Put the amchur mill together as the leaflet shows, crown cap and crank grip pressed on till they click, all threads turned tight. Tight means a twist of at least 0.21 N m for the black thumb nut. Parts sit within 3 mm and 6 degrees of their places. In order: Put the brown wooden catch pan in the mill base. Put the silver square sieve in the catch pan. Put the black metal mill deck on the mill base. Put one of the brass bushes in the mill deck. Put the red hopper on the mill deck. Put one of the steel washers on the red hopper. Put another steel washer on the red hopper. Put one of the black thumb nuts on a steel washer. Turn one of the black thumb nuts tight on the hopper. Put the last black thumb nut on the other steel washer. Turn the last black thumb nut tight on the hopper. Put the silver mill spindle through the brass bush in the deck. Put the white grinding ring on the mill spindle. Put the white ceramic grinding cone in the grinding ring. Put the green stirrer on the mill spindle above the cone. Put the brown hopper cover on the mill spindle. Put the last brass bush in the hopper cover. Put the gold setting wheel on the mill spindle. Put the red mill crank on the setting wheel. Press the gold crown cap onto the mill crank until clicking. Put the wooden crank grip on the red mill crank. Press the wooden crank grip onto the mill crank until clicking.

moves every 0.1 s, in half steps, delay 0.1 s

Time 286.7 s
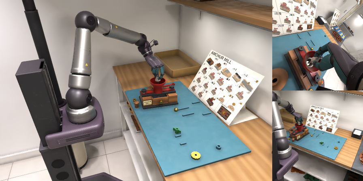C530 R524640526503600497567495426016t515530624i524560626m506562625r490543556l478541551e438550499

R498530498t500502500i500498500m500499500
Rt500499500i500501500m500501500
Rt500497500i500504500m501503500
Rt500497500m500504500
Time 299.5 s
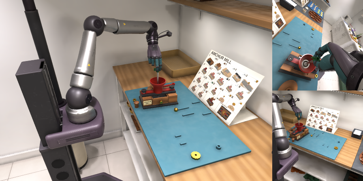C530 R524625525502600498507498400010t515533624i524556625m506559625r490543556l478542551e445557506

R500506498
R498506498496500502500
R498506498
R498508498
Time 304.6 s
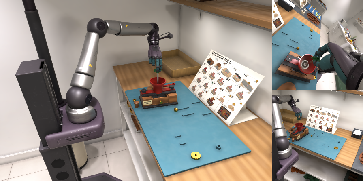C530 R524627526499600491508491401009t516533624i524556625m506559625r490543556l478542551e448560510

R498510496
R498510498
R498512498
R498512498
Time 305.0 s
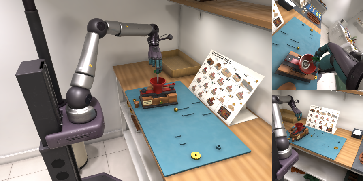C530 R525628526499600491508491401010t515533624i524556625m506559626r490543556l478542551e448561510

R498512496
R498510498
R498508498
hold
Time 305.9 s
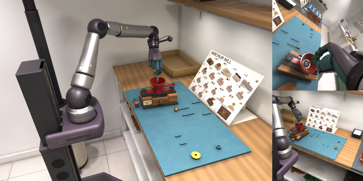C530 R524631526499600491507491401010t515533624i524556625m506559626r490543556l478542551e448561511

R500554498
R498558496
R498558498
R498552496
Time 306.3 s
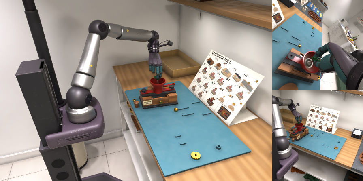C530 R525639526498600491507491401010t515533624i524556625m506559626r490543556l478542551e449563513

R498546498t501508498i499496499m500495498
R498530498t500503499i500499499m500498499
Rt500499500i500501500m500501500
Rt500497500i500503500m500503500
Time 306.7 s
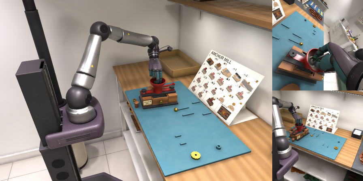C530 R525647526499600491508491401010t515533624i524556625m507559626r490543556l478542551e450566515

Rt500495500i500505500m500505500
Rt500494500i500510500m500507500r500498503l500498504
Rt500497500i500507500m500505500r500497504l500499503
Rm500502500r500498507l501498506
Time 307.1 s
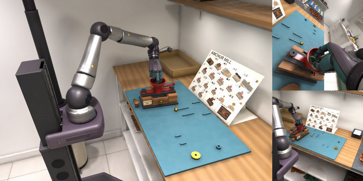C530 R525648526499600491507491401021t515528624i524562625m507565626r490543557l478541552e450566515

R498494496t500501500l501500503
R498472496r500499503l500500503
R498444496r500500502l500500502
R498406498r500500502
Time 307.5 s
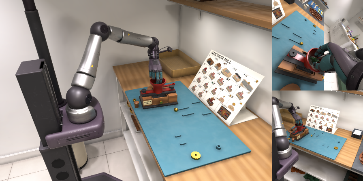C530 R524647526499600491507491401025t515527624i524566625m507567626r490540563l478540557e450566515

R498378504502496500500t500494500i499507500m500506500r500500502
R496374522502476500500t500489500i499511500m500511500l501500501
R496388546502454500500i500510500m500509500r500500501
R492440568504430500500
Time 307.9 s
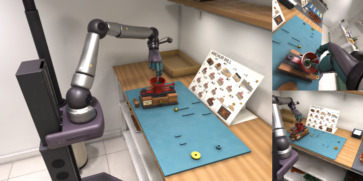C530 R524631527499600492510492401035t515522624i523572625m507572626r490540566l479540559e447561511

R492488582504418500500
R492528586506410500500
R492546582506408502500
R492554578506406502500l500499500
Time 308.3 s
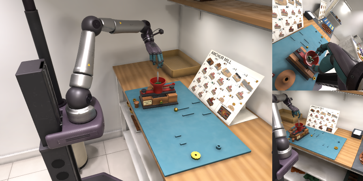C530 R524625539501600494548494413046t515516624i524577625m507577626r490540566l479540559e441557508

R492558576506406502500
R492566572506406502500
R492576566506406502500
R492594556504406504500
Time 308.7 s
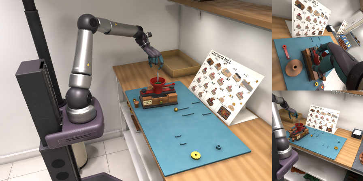C530 R523634551502600497585497447046t515516624i524577625m507577626r490540566l479539559e438554505

R494612544504412504500
R496626528504434504500
R496632514504460502500
R496614504
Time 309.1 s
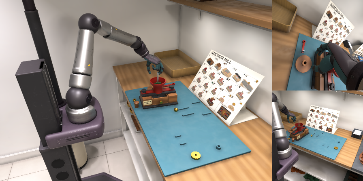C530 R522650559500600499600500492046t515516624i524577625m507577626r490540566l479539559e441554504

R498588498
R498554496
R500530496
R500514496
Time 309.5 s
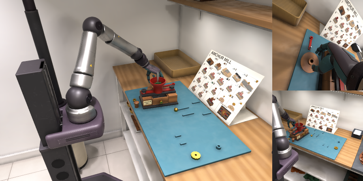C530 R522665560500600500600500500046t515516624i524577625m507577626r490540566l479539559e443559510

hold
hold
hold
hold
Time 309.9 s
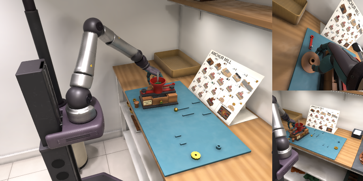C530 R522668560500600500600500499046t515516624i524577625m507577626r490540566l479539559e443560511

R496518498
R496534498
R494546498
R496544496
R498530496
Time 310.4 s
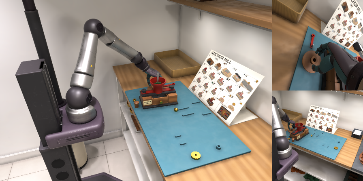C530 R522672560500600500600500499046t515516624i524577625m507577626r490540566l479539559e443562513

hold
R498504498
Rt500505500i500495500m500495500
hold
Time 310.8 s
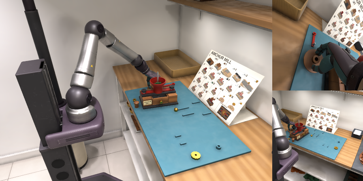C530 R522675560500600500600500499046t515516624i524577625m507577625r490540566l479539559e443564515

Ri500495500
Rt500504500i500496500m500495500
Ri500496500m500495500
Rt500504500i500496500m500495500
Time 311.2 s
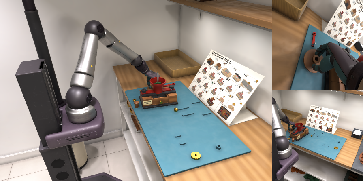C530 R522675560500600500600500499037t515520624i524571625m507572625r490540566l479539559e443564515

Rt500504500i500496500m500495500
Rt500504500i500496500m500494500
Rt501505500i500496500
Rt500499500i499500500m499493499
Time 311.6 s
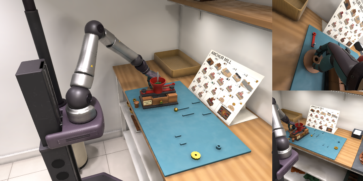C530 R522675560500600500600500499030t514523625i524567625m507569626r490540566l479539559e443564516

Rm499493499
Ri500501500m499493499
Rt501507499i500496499m500498499
Rt502516496i499493498m500495497r500500498l500501498
Rt502524494i499489497m500491496r500500497l501500497
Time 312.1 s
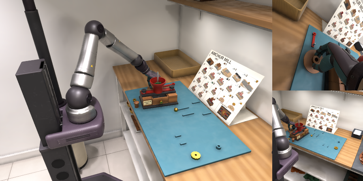C530 R522675560500600500600500499028t515523624i524566625m506566626r490540566l479539559e443564516

Rt502523494m499489496r500500497l501500497
Rt502521494r500500497l501500497
Rr500500497
Rm500488496r500500497l500500498
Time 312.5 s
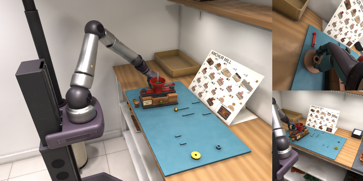C530 R521675560500600501600500500025t515526624i524565625m506566625r490540563l479539556e443564515

Rr500500497l500500498
hold
Rr500501498l500501498
hold
R498498496
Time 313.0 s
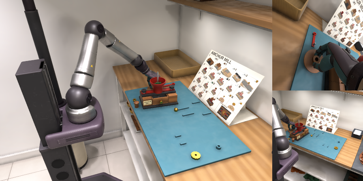C530 R522675560500600500600500499025t515526624i524565625m506566625r490540558l479540552e443564515

R498482496r500501498l500501499
R498458496
R498422498t501517496i498492498m499490497r499501499l500501499
R498390498t501514496i498493498m500492497r499501499
R498364498m500492497r499502499
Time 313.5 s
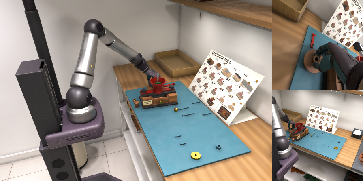C530 R521672560500600500600500499025t515526624i524565625m506566625r490541557l478541551e443561513

R500348496t501516496m500491497
R500340488500508500500t501518495i499492497m500491496
R500340476498516500500t501520494i498491497m500490496
R502352446498532500500t502521494m499489496
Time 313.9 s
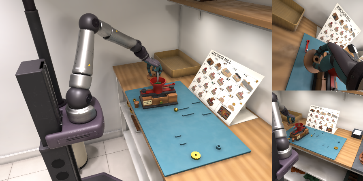C530 R522652560500600501600500499025t515525624i524565625m506566626r490543556l478542551e440552502

R504366416500544500500
R508390386500554500500
R510412366500558500500
R510434360500556500500
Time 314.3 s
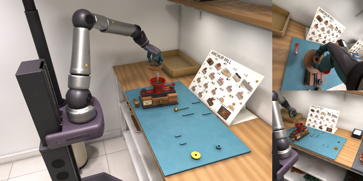C530 R522627550500600500598500479025t515525624i523564625m506566625r490543556l478542551e437546491

R508454366500548500500
R506486398500536500500
R502516436
R500526470t501521494
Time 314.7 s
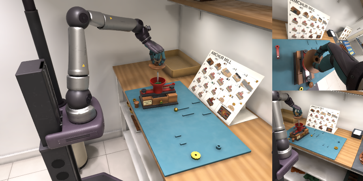C530 R524619529501600501588500453025t515525624i523564625m505566625r490543556l478542551e434542483

R500520486498504502500
Rt500518495i499492498m501491497
R500500494t500515497i500494499m501493498
Rt500515496
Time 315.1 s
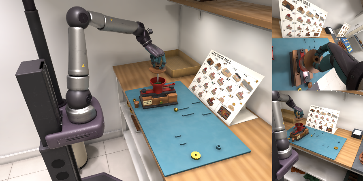C530 R524622526500600500586500450025t514525624i523564625m506566625r490543556l478542551e434542483

Rm500492497
R498498498
hold
hold
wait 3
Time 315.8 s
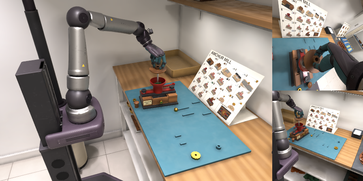C530 R524622526500600500586500449025t514525624i524565625m507566626r490543556l478542551e434542483

R498502498500500498500
R498506498502500498500
R498508498
R498508496
R498506496
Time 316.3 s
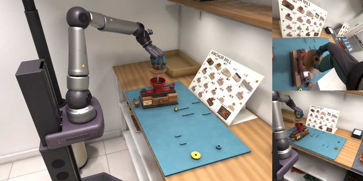C530 R524623526500600501586500449025t514525624i524565625m507566626r490543556l478542551e434542483

R498506496
hold
R498506498t502515497i498493498
R498508498
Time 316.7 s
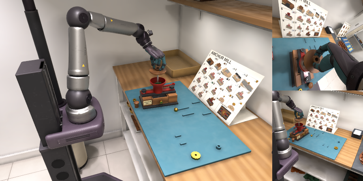C530 R524624526500600501586500449025t514525624i524565625m507566626r490543556l478542551e434543484

R498510498
R500512498
R500512496
R500514496
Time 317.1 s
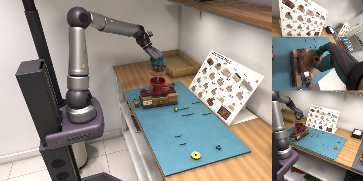C530 R524626526500600501586500449025t515525625i524565625m507566626r490543556l478542551e435543484

R498514496
R498514496
R498514498
R498514498
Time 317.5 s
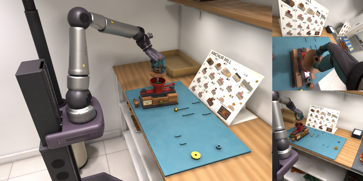C530 R524629526500600501586500449025t515525625i524565625m507566626r490543556l478542551e435543485

R498514498
R498512498
R498512496
R498514496
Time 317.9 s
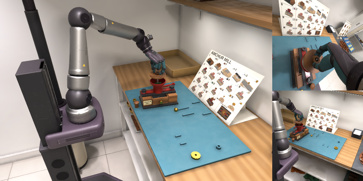C530 R524631526500600501586500449025t515525625i524565625m507566626r490543556l478542551e435544486

R498514496
R500514498
R500514498
R498514498
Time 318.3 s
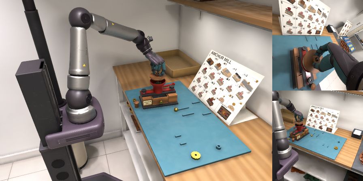C530 R524633526500600501586500449025t515525625i524565625m507566626r490543556l478542551e436544487

R498514498
R498512498
R498512498
R498514496
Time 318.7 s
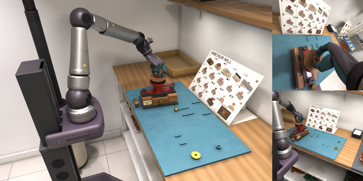C530 R524636526500600501586500449025t515525625i524565625m507566626r490543556l478542551e436544488

R498514496
R498514496
R500514498
R500512498
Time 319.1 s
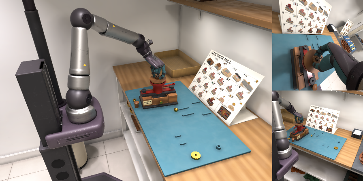C530 R524638526500600501586500449025t515525625i524565625m507566626r490543556l478542551e436545489

R500508498
R498506498
R498504496
R498504496
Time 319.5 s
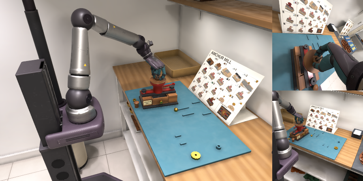C530 R525640526500600501586500449025t515525625i524565625m507566626r490543556l478542551e437545490

R498504498
hold
R498504498t501516496
Rt501518495i499491498m499491497
R498498498t501520494i499490497m499490496
Rt501521493
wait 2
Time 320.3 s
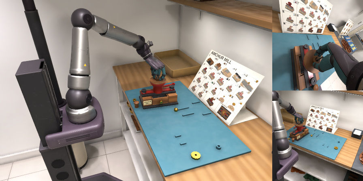C530 R524640526500600501586500449024t514526624i524564625m506566625r490543556l478542551e437546490

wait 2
Rt501515496i498493498m500492497
Rt500504499i500498499m500498499
Rt500499500i500501500m500501500
Rt500497500i500503500m500503500
Rt500495500i500507500m500506500
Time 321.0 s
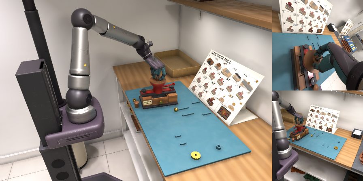C530 R524640526500600501586500449028t514524624i524565625m506567625r490543556l478542551e437546490

Rt501493500i500511500m500509500r500499502l500499501
Rt501496500i500508500m500506500r500498506l501498505
Rt501499500i500503500r500499505l500499504
R498494498r501497504l500499503
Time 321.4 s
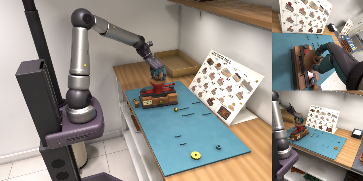C530 R524640526500600501586500449042t515518624i524575625m506575625r490541560l478540554e437546490

R498470496r501498504l501498503
R494440498500502500500t500501500m500499500r500500505l501499505
R474412498500512500500t501507500i499498500m500497499r500501503l501500503
R448406500500526500500t500503500i500497500m500496500l500501502
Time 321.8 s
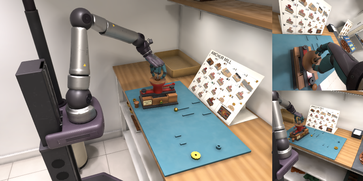C530 R524635526500600501586500449041t515519624i524575625m506575625r490540565l479538559e436545489

R412440502500550500500t500507499i499496500m500496499l500501500
R386486504500572500500t500499500i500501500m500501500
R374526506498588500500t500507499i500497499m500497499r500500499l500500499
R374548504498594502500t500498501i501500500m500500501r500500501l500500501
